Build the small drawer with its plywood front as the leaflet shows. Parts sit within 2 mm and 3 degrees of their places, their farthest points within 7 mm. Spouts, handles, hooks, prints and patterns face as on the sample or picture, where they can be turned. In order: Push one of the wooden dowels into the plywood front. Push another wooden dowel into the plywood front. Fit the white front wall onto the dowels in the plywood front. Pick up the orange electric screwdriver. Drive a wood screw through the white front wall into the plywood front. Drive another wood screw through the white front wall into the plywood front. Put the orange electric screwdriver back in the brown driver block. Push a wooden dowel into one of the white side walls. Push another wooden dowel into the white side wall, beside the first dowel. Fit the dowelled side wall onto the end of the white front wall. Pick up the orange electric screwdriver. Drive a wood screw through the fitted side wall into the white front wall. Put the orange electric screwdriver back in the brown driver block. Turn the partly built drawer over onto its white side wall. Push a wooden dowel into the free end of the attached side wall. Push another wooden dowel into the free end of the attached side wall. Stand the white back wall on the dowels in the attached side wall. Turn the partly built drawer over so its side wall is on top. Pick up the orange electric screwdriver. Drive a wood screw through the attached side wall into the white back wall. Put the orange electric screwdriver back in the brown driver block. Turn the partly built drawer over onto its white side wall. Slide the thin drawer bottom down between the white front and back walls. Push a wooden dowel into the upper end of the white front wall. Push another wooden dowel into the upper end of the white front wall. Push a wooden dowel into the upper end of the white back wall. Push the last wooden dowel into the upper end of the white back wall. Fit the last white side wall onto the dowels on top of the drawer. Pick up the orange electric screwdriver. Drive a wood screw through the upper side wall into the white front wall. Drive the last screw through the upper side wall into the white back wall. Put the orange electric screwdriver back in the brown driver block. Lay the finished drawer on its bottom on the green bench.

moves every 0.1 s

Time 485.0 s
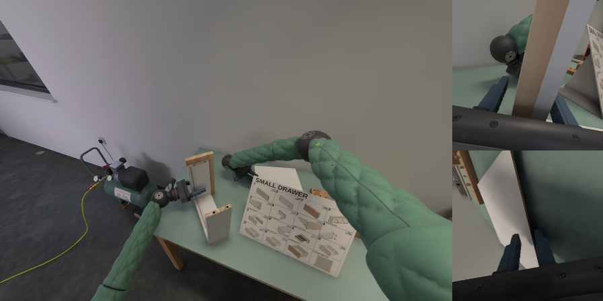C539 R550697422582557492443582506024e581587360 L470671388591501541541506409062e395684242

R507499498
R506499498
R504499499
hold
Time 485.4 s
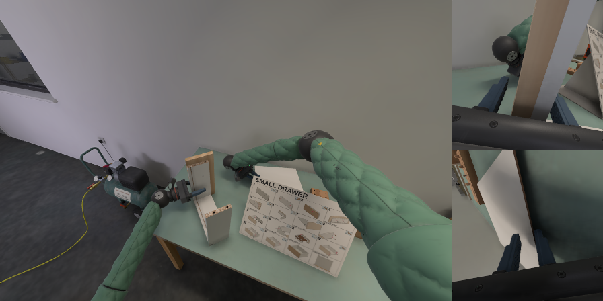C539 R552697422581557492443582506024e582586360 L470671388591501541541506409062e395684242

R501498499500500500476
hold
hold
hold
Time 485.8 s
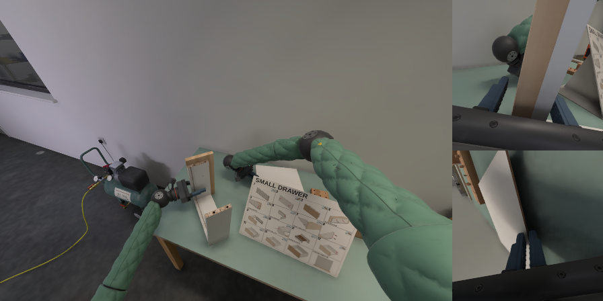C539 R552697422582557492443582506007e582586360 L470671388591501541541506409062e395684242

hold
hold
R503491498
R504482498
